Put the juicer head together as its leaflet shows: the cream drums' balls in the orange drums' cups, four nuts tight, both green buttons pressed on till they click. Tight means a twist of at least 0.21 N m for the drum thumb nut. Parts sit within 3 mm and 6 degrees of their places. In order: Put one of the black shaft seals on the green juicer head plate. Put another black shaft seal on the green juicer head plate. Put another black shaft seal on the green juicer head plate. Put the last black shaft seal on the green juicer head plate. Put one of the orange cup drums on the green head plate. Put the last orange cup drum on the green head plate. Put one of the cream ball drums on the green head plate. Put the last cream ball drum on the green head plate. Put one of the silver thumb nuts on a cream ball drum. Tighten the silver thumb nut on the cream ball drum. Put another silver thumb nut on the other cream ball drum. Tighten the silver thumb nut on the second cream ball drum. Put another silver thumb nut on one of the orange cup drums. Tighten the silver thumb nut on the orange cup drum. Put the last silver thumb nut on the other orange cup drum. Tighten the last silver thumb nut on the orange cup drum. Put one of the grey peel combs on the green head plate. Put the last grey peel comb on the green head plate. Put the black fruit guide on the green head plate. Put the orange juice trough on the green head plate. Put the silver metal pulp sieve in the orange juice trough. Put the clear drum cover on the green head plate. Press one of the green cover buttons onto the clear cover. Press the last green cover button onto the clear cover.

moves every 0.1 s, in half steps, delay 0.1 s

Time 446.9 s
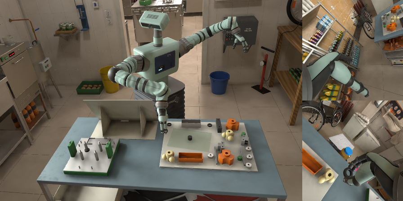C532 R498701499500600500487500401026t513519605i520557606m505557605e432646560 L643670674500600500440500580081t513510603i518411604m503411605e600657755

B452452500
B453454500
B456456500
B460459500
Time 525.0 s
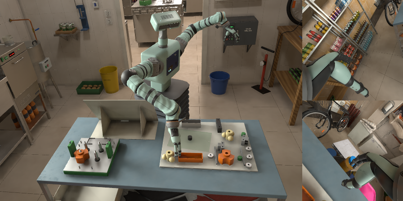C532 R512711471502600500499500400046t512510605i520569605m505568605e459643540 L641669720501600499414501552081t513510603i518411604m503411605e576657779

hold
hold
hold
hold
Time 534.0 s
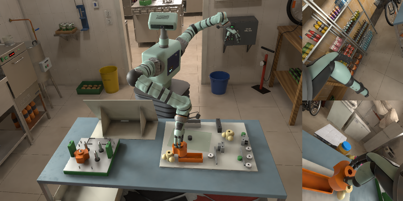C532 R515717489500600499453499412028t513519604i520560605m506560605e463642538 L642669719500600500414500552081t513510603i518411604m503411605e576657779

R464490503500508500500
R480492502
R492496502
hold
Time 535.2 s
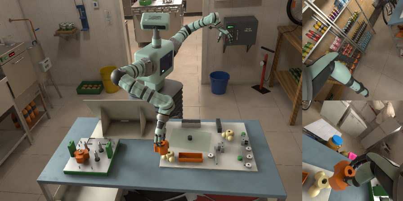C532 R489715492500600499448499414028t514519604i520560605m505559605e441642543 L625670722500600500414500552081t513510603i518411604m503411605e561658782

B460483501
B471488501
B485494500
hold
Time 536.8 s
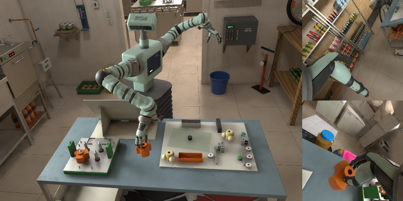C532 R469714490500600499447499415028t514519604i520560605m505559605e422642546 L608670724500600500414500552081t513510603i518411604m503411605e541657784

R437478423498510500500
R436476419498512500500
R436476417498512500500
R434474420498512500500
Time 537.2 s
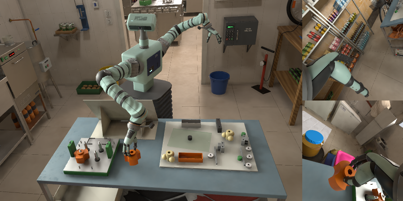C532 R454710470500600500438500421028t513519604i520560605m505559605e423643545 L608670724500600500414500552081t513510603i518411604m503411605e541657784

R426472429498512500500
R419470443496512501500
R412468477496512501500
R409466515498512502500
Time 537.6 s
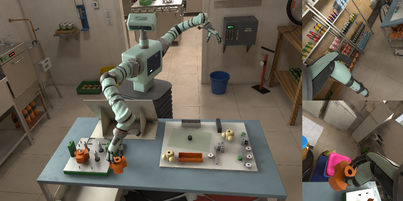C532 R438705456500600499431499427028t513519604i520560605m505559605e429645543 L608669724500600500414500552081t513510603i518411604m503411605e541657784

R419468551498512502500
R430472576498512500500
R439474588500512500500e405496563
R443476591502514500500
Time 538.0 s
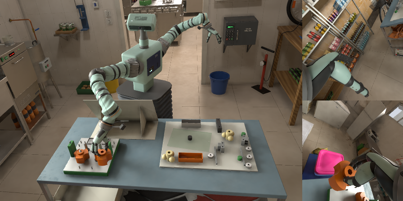C532 R421699468499600498425498434028t513519604i520560605m505559605e413642551 L608669724500600500414500552081t513510603i518411604m503411605e541657784

R445482591502514500500
R445488589502512502500
R450508584502512502500
R456526574502512500500e466480554
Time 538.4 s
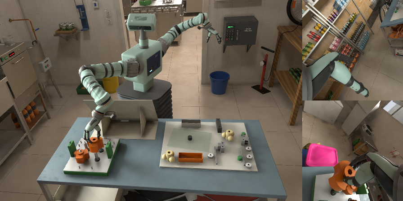C532 R409697487498600498419497441028t513519604i520560605m505559605e395642566 L608669724500600500414500552081t513510603i518411604m503411605e541657784

R468540554502510500500e486478531
R482548532502508500500e502484508
R493544514
R497534505
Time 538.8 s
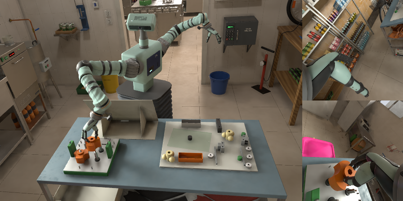C532 R403705497498600498416498446028t513519604i520560605m505559605e391639573 L607670724500600500414500552081t513510603i518411604m503411605e541657784

R498518502
R500506502
hold
Rt500523493i498488497
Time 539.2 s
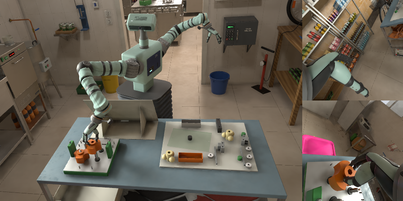C532 R402711497499600499415498447028t513519604i520560605m505559605e391639572 L608669724500600500414500552081t513510603i518411604m503411605e541657784

hold
hold
hold
hold
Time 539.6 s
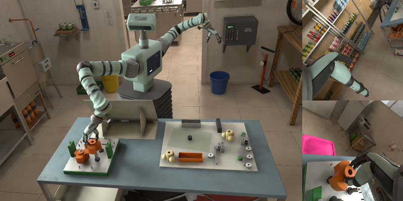C532 R402711497499600499415498447028t511519604i520560605m505560605e392639572 L608669724500600500414500552081t513510603i518411604m503411605e541657784

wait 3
R500500500500502500500t503523493
R500504500498504498500
R500506498497504496500
R500506500
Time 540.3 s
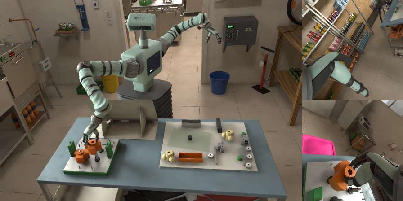C532 R402712497499600498415498448028t512519604i520560605m505560605e392639572 L608669724500600500414500552081t513510603i518411604m503411605e541657784

R500508502
R500508502
R500506500
R500506500
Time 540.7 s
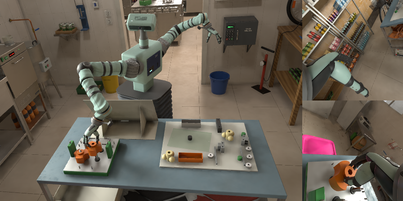C532 R403714497500600498414499449028t512519604i520560605m505560605e392640571 L608669724500600500414500552081t513510603i518411604m503411605e541657784

R500508502
R500508502
R500506502e507494494
R500506500e507492494
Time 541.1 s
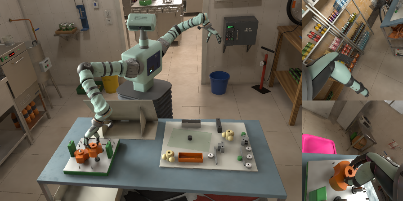C532 R403717497500600498414499449028t512519604i520560605m505560605e393640570 L608669724500600500414500552081t513510603i518411604m503411605e541657784

R500506500
R500504502
hold
hold
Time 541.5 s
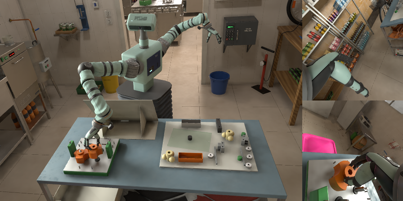C532 R403719497500600498414499449028t512519604i520560605m505560605e394639569 L608669724500600500414500552081t513510603i518411604m503411605e541657784

R498504500
R498514500
R500522502t504523493
R500524502500496498500
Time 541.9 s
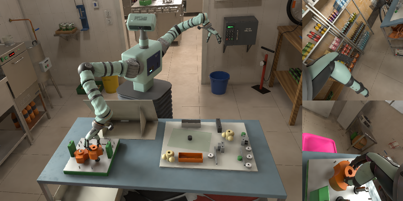C532 R402721497500600498414499449028t512519604i520560605m505560605e394640568 L608669724500600500414500552081t513510603i518411604m503411605e541657784

R500522500500494498500
R500518500498496500500
R500512502498496500500
R500508502500496500500e509494492
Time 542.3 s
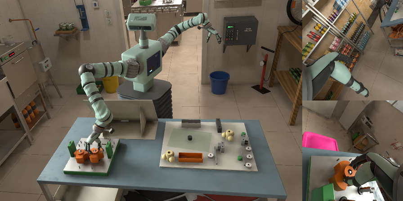C532 R403727497501600497416499446029t513519604i520560605m505560605e396641566 L608669724500600500414500552081t513510603i518411604m503411605e541657784

R500506500
R500504500
hold
hold
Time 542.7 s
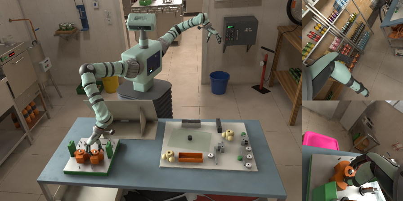C532 R403729497501600497417499445028t513519604i520560605m505560605e397640565 L608669724500600500414500552081t513510603i518411604m503411605e541657784

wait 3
R500498500t501512498i499494499m500495499
Rt500499500i500499500m500499500
Ri500501500m500501500
Rt500499500i500502500m500502500
Rt500499500i500502500m500502500
Rt500498500i500503500m500503500
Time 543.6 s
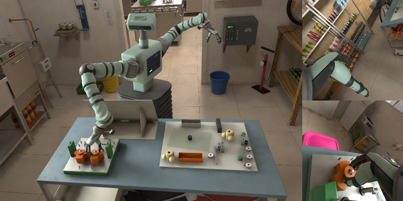C532 R402729497501600497417499445032t513516605i520561605m505561605e397640565 L608670724500600500414500552081t513510603i518411604m503411605e541657784

Rt500493500i500507500m500508500
Ri500506500m500507500
Rt500496500m500504500
Ri500501500
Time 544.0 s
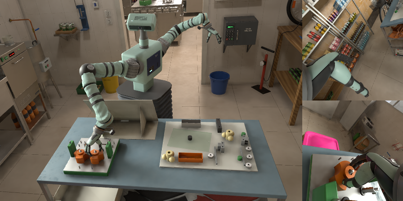C532 R403729497501600497417499445044t513511605i520568606m505568605e397640565 L608670724500600500414500552081t513510603i518411604m503411605e541657784

R500482502500498500500
R502458502
R511436502500492500500
R524420505500482500500
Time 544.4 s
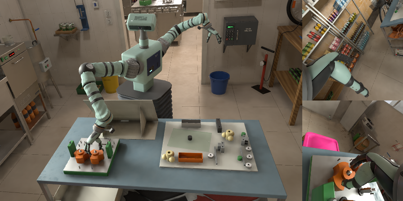C532 R403725497501600497417499444046t513510605i520569606m505569605e396639567 L608669724500600500414500552081t513510603i518411604m503411605e541657784

R547422509500476500500e483486534
R572436514500474500500e490492520
R593458516502472500500e502494502
R603484515502472500500e513498483
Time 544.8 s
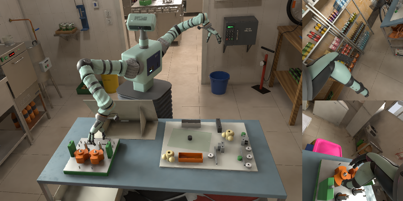C532 R413710499501600497427499432046t513510605i520569606m505569605e392636573 L607670724500600500414500552081t513510603i518411604m503411605e541657784

R608500517502472500500e519504472
R610506516500470500500e523506465
R608508517500470500500e528508459
R608508519502472500500
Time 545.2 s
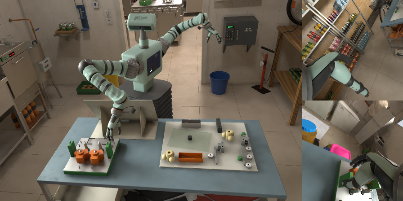C532 R433708502501600498441499419046t513510605i520569606m505569605e396636568 L608670724500600500414500552081t513510603i518411604m503411605e541657784

R606508519502472500500
R606508519500472498500
R606508517500472498500
R606508519502472500500
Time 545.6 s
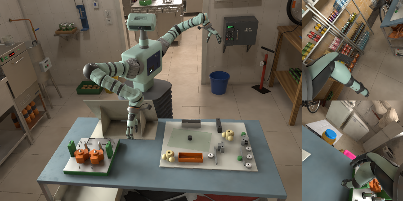C532 R460711506501600498463499407046t513510605i520569606m505569605e405638558 L608670724500600500414500552081t513510603i518411604m503411605e541657784

R606508519502472500500
R606508519500472498500
R606506517500470498500
R604506517500470500500
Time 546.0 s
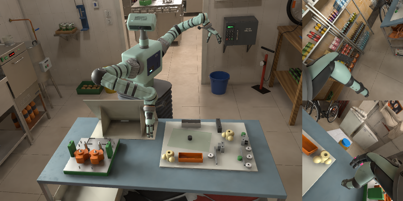C532 R484713511501600499483499401046t513510605i520569606m505569605e418643547 L608670724500600500414500552081t513510603i518411604m503411605e541657784

R604506519500472500500
R604506519500472498500e574516474
R604506517500472498500e578514480
R604506517500472498500
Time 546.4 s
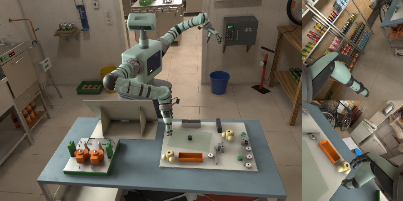C532 R504715514500600500502500400046t513510605i520569606m505569605e435647540 L608670724500600500414500552081t513510603i518411604m503411605e541657784

R606508519500472498500
R604506517500472498500
R604506517500470498500
R604506517500470498500
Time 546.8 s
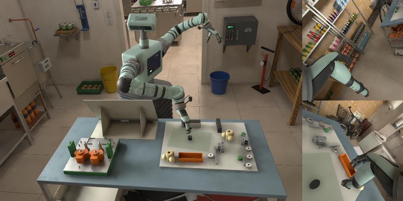C532 R531718519500600500526500403046t513510605i520569606m505569605e453652538 L608670724500600500414500552081t513510603i518411604m503411605e541657784

R604508517500472498500
R604508517500472498500
R606506517498472498500
R605506515498472498500
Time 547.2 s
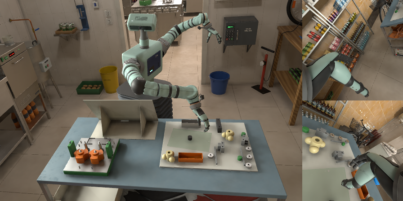C532 R555720523500600501547501412046t513510605i520569606m505569605e471657540 L608670724500600500414500552081t513510603i518411604m503411605e541657784

R601508516500472498500
R597508515500474498500
R586508513499476496500
R571510510497480496500
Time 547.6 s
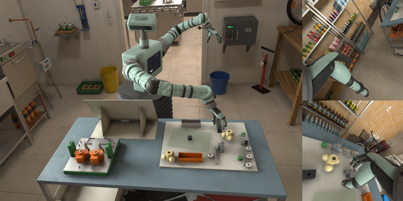C532 R578722527499600501564501423046t513510605i520569606m505569605e490663548 L608670724500600500414500552081t513510603i518411604m503411605e541657784

R553512508498484498500
R535514503500488498500
R518512500500494498500
R505508497
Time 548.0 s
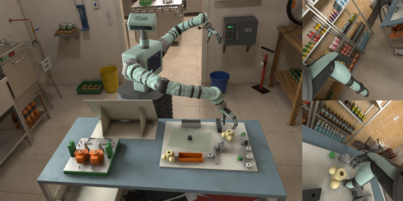C532 R591725530499600500573501432046t513510605i520569606m505569605e501668557 L608670725500600500414500552081t513510603i518411604m503411605e541657784

hold
R496500499
R496498499
hold
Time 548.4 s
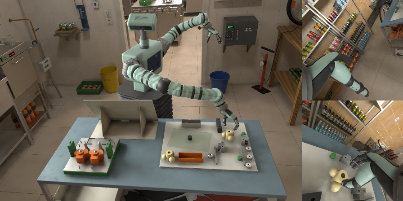C532 R592727530499600500574500433046t513510605i520569606m505569605e503669558 L608670724500600500414500552081t513510603i518411604m503411605e541657784

hold
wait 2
R493496497
hold
hold
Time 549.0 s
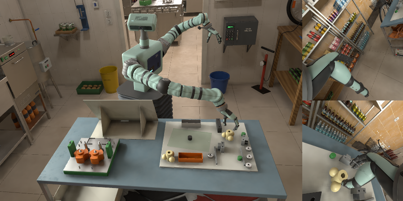C532 R592727529500600500574500432046t513510605i520569606m505569605e502669558 L608670724500600500414500552081t513510603i518411604m503411605e541657784

hold
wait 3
R496512501
R496528501500498498500
R496532501
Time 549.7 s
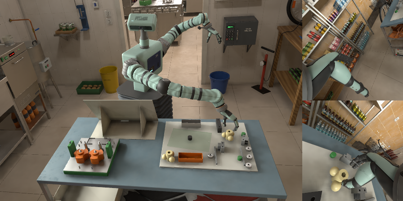C532 R592729529500600500574500433046t513510605i520569606m505569605e502670558 L608670724500600500414500552081t513510603i518411604m503411605e541657784

R496530499
R496524499
R496516501
R496506501
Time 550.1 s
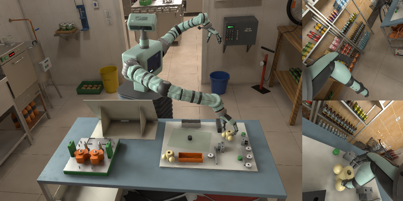C532 R592736529500600500574500433046t513510605i520569606m505569605e503674559 L608670724500600500414500552081t513510603i518411604m503411605e541657784

hold
hold
Rt500505500i500495500m500495500
hold
Rt500505500i500495500m500495500
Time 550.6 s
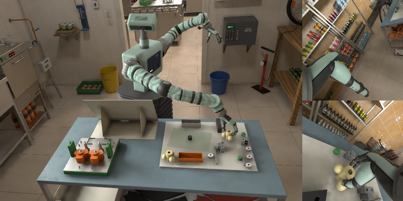C532 R592737529500600500574500433042t513512605i520566606m505566605e503675559 L608670724500600500414500552081t513510603i518411604m503411605e541657784

Rt500504500i500494500m500495500
Rt500504500i500494500m500495500
Rt500504500i500494500m500495500
Rt500499500i500499500m500495500
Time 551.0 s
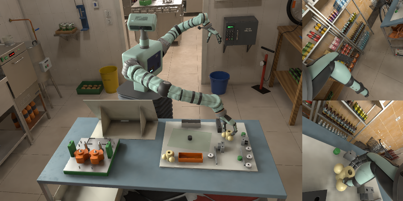C532 R592737529500600500574500433032t513516605i520561606m505561605e503675559 L608670724500600500414500552081t513510603i518411604m503411605e541657784

Rt500506499i500496499m500498499
Rt501516497i499492498m500495498
Rt501520495i499491497m500494497
hold
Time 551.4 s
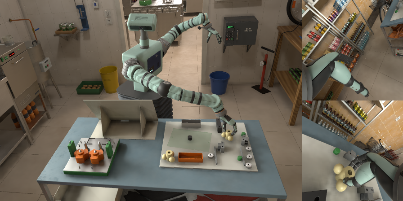C532 R592737529500600500574500433031t513516605i520559606m505559605e503675559 L608670724500600500414500552081t513510603i518411604m503411605e541657784

Ri499490498m500492498
R496494501
R496488501t502517496
R496480499
